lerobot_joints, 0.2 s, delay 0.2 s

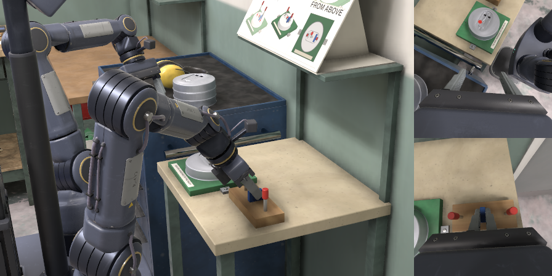R joints -37 10 -2 120 -55 43 69, 429 -82 46, 57 0 -82, 0 -100 0, 11. L joints 33 -14 1 98 13 90 -99, 300 336 149, 20 -46 -87, -91 -41 0, 80. Torso joints 375. Base. Camera -62 -1206 684, 30 88 -38, 94 -34 -4
{"right_j1.pos": -37.4, "right_j2.pos": 10.1, "right_j3.pos": -1.5, "right_j4.pos": 120.2, "right_j5.pos": -54.8, "right_j6.pos": 43.3, "right_j7.pos": 69.0, "right_grip.pos": 10, "left_j1.pos": 32.7, "left_j2.pos": -14.1, "left_j3.pos": 0.7, "left_j4.pos": 98.3, "left_j5.pos": 12.9, "left_j6.pos": 89.8, "left_j7.pos": -99.5, "left_grip.pos": 73, "t1.pos": 375.4, "forward.pos": 0.0, "left.pos": 0.0, "turn_left.pos": 0.0}

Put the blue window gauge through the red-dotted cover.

{"right_j1.pos": -37.6, "right_j2.pos": 9.0, "right_j3.pos": -1.0, "right_j4.pos": 118.9, "right_j5.pos": -52.9, "right_j6.pos": 45.3, "right_j7.pos": 66.7, "right_grip.pos": 0, "left_j1.pos": 32.7, "left_j2.pos": -14.1, "left_j3.pos": 0.7, "left_j4.pos": 98.3, "left_j5.pos": 12.9, "left_j6.pos": 89.8, "left_j7.pos": -99.5, "left_grip.pos": 73, "t1.pos": 375.4, "forward.pos": -0.1, "left.pos": -0.2, "turn_left.pos": 0.0}
